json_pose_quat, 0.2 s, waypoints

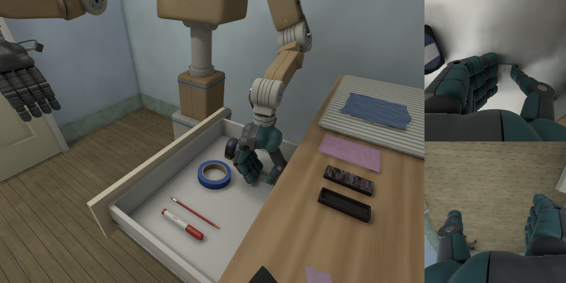R 662 -241 207, 0 0 -100, 0 100 0, 156, tips 0 -96 181, 43 93 184, 14 93 184, -14 93 184, -43 93 184. L 363 471 27, 10 8 -99, -2 100 8, 29, tips 0 50 181, 43 -5 179, 14 -5 179, -14 -5 179, -43 -5 179. Camera 866 607 522, -68 -42 -60, -54 84 2
{"right": {"position": [0.662, -0.241, 0.207], "rotation": [0.001, 0.000, -1.000, 0.001], "gripper": 0.156, "thumb": [0.000, -0.096, 0.181], "index": [0.043, 0.093, 0.184], "middle": [0.014, 0.093, 0.184], "ring": [-0.014, 0.093, 0.184], "little": [-0.043, 0.093, 0.184]}, "left": {"position": [0.363, 0.471, 0.027], "rotation": [0.048, -0.007, 0.998, 0.039], "gripper": 0.029, "thumb": [0.000, 0.050, 0.181], "index": [0.043, -0.005, 0.179], "middle": [0.014, -0.005, 0.179], "ring": [-0.014, -0.005, 0.179], "little": [-0.043, -0.005, 0.179]}}

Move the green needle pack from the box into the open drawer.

{"right": {"position": [0.663, -0.241, 0.207]}, "left": {"position": [0.360, 0.457, 0.057], "rotation": [0.051, -0.008, 0.998, 0.038], "gripper": 0.071, "thumb": [0.000, 0.053, 0.180], "index": [0.043, -0.057, 0.182], "middle": [0.014, -0.048, 0.183], "ring": [-0.014, -0.048, 0.183], "little": [-0.043, -0.048, 0.183]}}
